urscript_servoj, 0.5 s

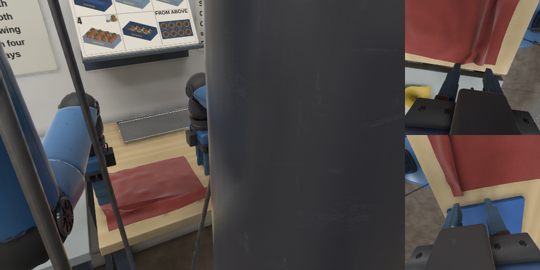R joints -17 -5 103 0 -97 -73, 389 -124 72, 0 0 -100, 100 -1 0, 43. L joints -12 -6 103 0 -97 -79, 393 152 73, 0 0 -100, -100 1 0, 43. Torso joints 842. Base. Camera -196 108 500, 82 -32 -47, -39 -92 -5
servoj([-0.2892, -0.0926, 1.7920, 0.0000, -1.6995, -1.2706]) # right
rq_move(138) # right
servoj([-0.2010, -0.1018, 1.8024, -0.0006, -1.6982, -1.3816]) # left
rq_move(137) # left
set_torso([0.842])
set_base([0.000, 0.000, 0.0000])

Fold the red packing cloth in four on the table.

servoj([-0.3285, 0.0478, 1.5151, -0.0017, -1.5683, -1.2142]) # right
rq_move(146) # right
servoj([-0.1705, 0.0314, 1.5359, -0.0003, -1.5648, -1.4347]) # left
rq_move(145) # left
